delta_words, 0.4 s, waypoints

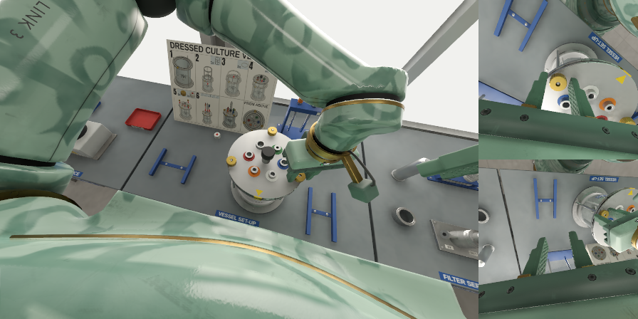R 306 221 102, -23 97 7, -97 -23 -1, 34. L 142 346 145, 0 100 -1, -99 -1 -13, 34. Base. Head 15 62. Camera 1384, 0 88 48, 100 0 0

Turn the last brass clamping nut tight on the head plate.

R right 0 L right 0 ccw 51 B500500500 E500500
